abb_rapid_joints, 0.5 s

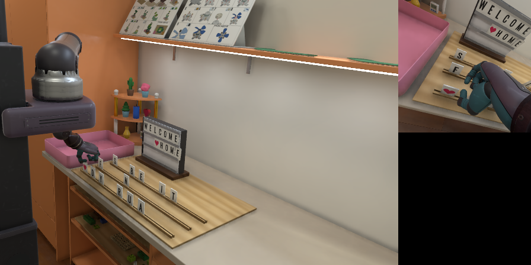R joints -64 85 6 94 58 -48 14, 323 390 74, 11 23 -97, 99 -9 9, 6, tips 18 32 106, 18 62 108, 6 43 74, -10 40 66, -21 39 60. Torso joints 962. Base. Camera -298 -1041 696, 64 71 -28, 75 -65 8
MoveAbsJ [-64.1,84.7,5.5,93.9,57.8,-48.0,14.2], vmax, fine, tool0;
g_MoveTo 5.6;
Set_thumb [17.8,32.1,106.2];
Set_index [17.9,62.2,107.5];
Set_middle [6.1,43.3,74.0];
Set_ring [-9.7,40.4,65.7];
Set_little [-21.5,39.1,59.5];
Set_torso [961.9];
Set_base [0.0,0.0,0.0];

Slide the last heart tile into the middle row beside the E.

MoveAbsJ [-64.8,89.2,5.9,88.1,59.2,-47.7,12.4], vmax, fine, tool0;
g_MoveTo 5.8;
Set_index [17.8,62.3,107.5];
Set_middle [6.0,43.7,73.7];
Set_ring [-9.7,40.4,65.5];
Set_little [-21.3,39.0,59.5];
Set_base [0.0,-0.1,0.0];
